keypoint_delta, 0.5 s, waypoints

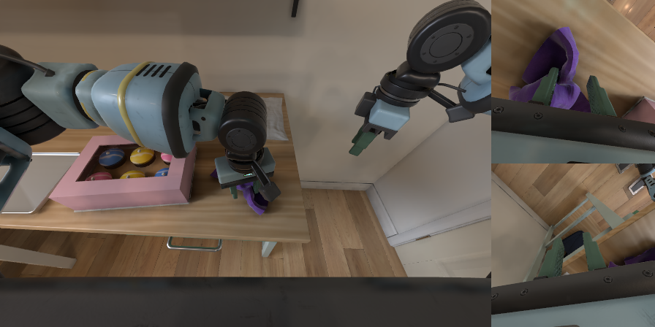R 264 277 273, -1 100 1, -50 1 -87, 30. L -1 364 198, 1 100 0, -96 1 -27, 44. Base. Head 0 52. Camera 402, 0 79 62, 100 0 0

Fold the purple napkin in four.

R500500500 L484442505500499502502499495 B500500500 E500500
